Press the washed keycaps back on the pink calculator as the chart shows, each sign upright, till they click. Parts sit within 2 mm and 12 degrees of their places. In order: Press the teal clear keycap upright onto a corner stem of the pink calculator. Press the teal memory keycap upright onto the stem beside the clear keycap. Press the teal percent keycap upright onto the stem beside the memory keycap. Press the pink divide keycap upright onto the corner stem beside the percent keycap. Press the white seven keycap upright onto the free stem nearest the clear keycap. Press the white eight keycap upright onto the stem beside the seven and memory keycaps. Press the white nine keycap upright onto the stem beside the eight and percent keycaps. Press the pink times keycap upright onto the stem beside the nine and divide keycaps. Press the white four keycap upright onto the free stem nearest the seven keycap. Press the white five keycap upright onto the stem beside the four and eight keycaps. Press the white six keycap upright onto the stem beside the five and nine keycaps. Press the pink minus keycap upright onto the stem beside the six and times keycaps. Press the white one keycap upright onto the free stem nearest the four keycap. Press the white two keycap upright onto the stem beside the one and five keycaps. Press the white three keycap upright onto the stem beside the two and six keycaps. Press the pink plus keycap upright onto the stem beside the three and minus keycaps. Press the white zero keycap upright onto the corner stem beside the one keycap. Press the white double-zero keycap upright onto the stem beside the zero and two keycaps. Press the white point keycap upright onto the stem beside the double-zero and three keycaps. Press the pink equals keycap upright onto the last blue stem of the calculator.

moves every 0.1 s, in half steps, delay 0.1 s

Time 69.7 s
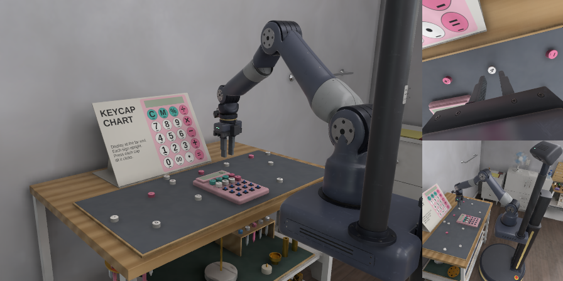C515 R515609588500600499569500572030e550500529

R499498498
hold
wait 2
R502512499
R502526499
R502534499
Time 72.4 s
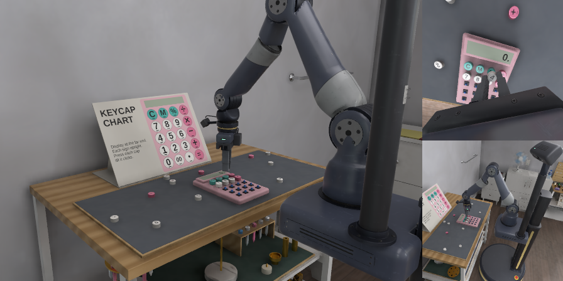C515 R512605533500600500520500598020e548477500

R497504415500476500500
R499504439500482500500
R499502464498488501500
R500500484
hold
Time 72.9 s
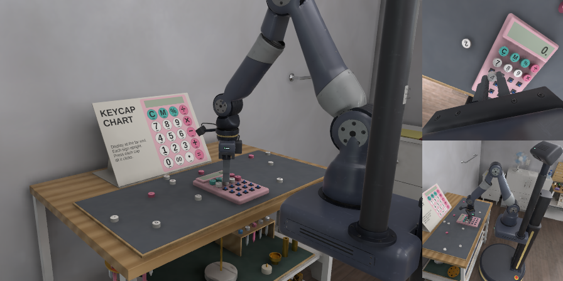C515 R511606519500600500505500600020e547475493

hold
R501498502
R501500502
R503508501
R503518501
R502520499
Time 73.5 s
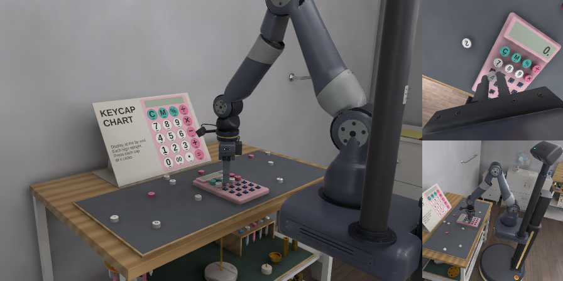C515 R511608519500600500505500600020e546476494

R500520500
R502516499
R503514501
R502516499
R500520500
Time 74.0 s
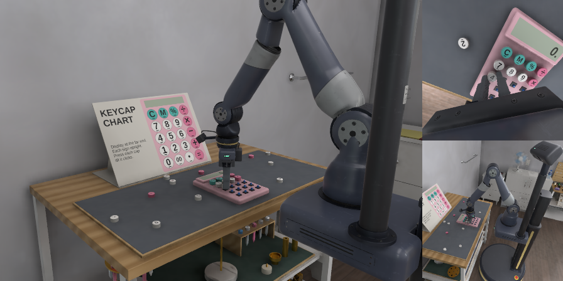C515 R511613519500600500505500600020e543478496

R500516500
hold
hold
R500506500
R500500500499500498510
R500500500500500500506
